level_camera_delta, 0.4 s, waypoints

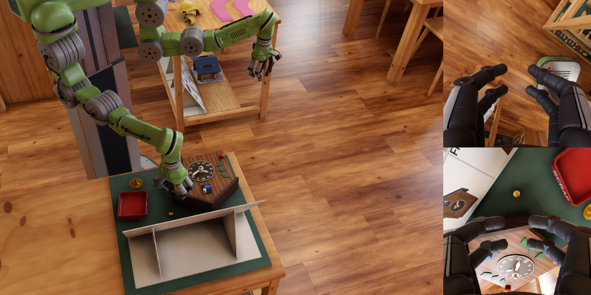R -128 1162 907, 2 100 4, -86 0 51, 28, tips 18 -22 131, 18 22 131, -18 21 131, -18 -22 130. L 195 1069 1472, 0 100 0, -68 0 -74, 29, tips 18 23 146, 18 -22 147, -18 -22 147, -18 22 147. Base. Camera 1277, 2 72 69, 100 -3 0

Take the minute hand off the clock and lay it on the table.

R541520543500551501500t500500500i500500500m500500500r500500500 L500500500500500500501t500499500i500500500m500500500r500500500 B500500500
